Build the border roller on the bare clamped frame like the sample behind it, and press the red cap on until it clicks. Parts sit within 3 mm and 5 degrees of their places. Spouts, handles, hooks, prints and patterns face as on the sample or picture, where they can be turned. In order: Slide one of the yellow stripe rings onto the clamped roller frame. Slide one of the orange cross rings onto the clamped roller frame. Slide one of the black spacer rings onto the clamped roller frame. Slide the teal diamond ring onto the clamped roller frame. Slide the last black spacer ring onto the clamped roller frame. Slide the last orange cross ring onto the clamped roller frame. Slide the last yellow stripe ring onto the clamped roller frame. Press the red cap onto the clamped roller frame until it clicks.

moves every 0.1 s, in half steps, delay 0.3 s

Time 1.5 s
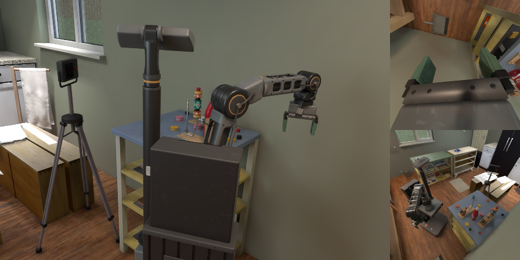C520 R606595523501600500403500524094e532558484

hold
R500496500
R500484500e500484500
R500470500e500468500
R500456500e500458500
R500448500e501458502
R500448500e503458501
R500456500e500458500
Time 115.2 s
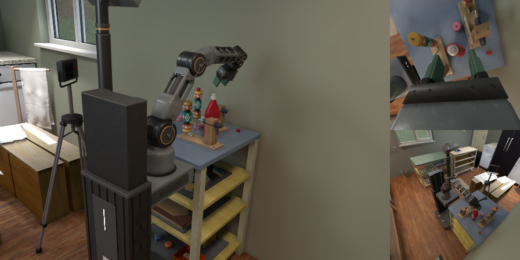C520 R539578652463581545577500564053e499542566

R567576551523530512500
R561584548524530509500
R551590544524528509500
R545596541524528509500
R539602535520524507500
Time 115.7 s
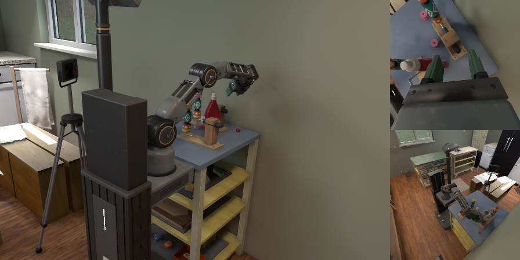C520 R559594665469566568591500542053e512554573

R533606529513516502500
R526608524507508500500
R521608520
R515596514
R510576508
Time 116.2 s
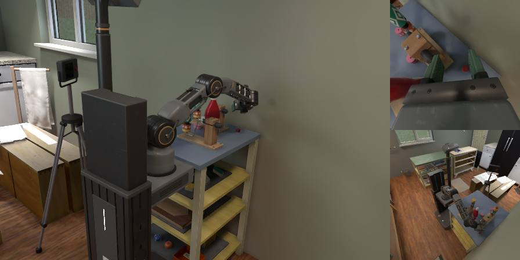C520 R570619674480552583597500524053e520566578

R505552504
R501532502
R500518500
R500510500
hold
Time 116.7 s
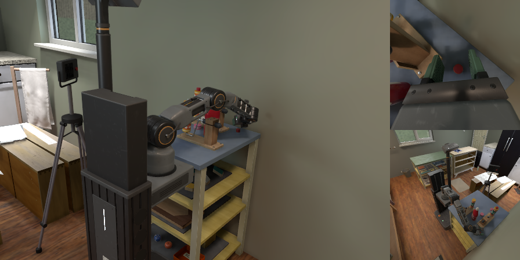C520 R573639677480551583597500523053e525582583

R500500500
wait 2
R500512500500500500487
R502524499
R502528499
R502524499
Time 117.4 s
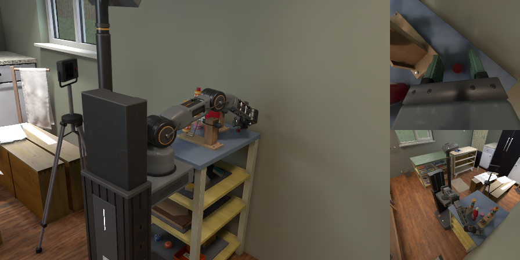C520 R573641677480551583597500523053e525583583

R500514500
hold
hold
hold
R500500500500500500466
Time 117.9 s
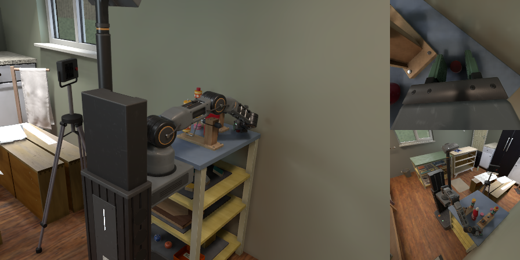C520 R574647677480551583597500523040e526587584

hold
hold
hold
hold
hold
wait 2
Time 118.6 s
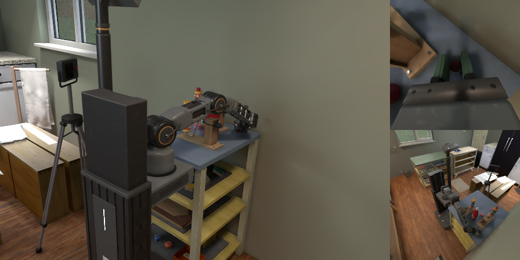C520 R574647677480551583597500523025e526587584

R500488500
R500466500
R497436499500498500500
R494412497500492500500
R488398495500486500500
R483394494500480500500
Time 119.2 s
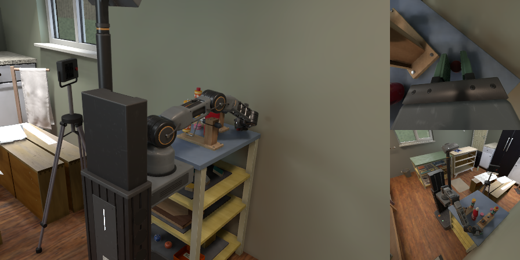C520 R574642677480551583597500523024e526585583

R474394492500476500500
R467398487500476500500
R458400483500476500500
R449404481500474500500
R441410479500474500500
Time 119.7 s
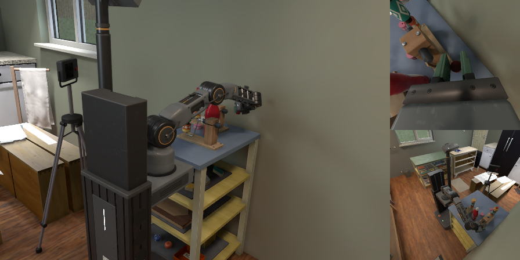C520 R569616675468552579593500538024e523575581

R434418474501474502500
R423426468500476500500
R417436465500476500500
R409446463500474500500
R405458461498474501500
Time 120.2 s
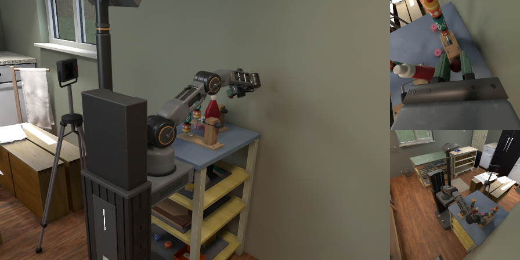C520 R554592669451551570582500558024e518563577

R403468457498474501500
R399478455501474502500
R398490453501474502500
R398502453500474500500
R406510455500478500500
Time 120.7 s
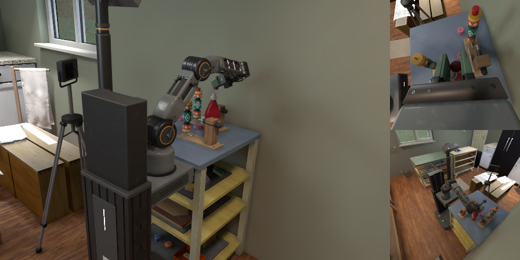C520 R529580659436552557567500574024e505547570

R417516461500482500500
R429522465498488501500
R442526472498494501500
R455524478
R467522483500498500500
